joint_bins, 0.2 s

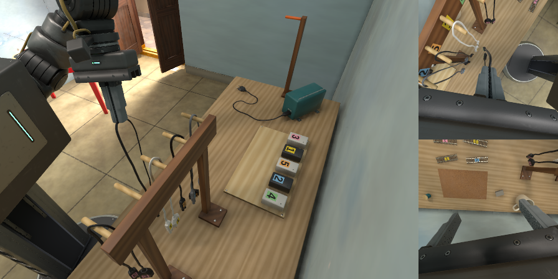R joints 152 22 -144 86 -76 56 134, 514 -320 396, 0 0 -100, 0 100 0, 110. L joints 141 30 -95 120 -60 37 -71, 404 89 379, 14 -33 -93, -99 -6 -12, 3. Torso joints 644. Camera 667 -228 688, -17 67 -72, 98 21 -3

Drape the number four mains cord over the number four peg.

128 128 128 128 128 128 129 255 122 104 133 116 138 123 116 0 129
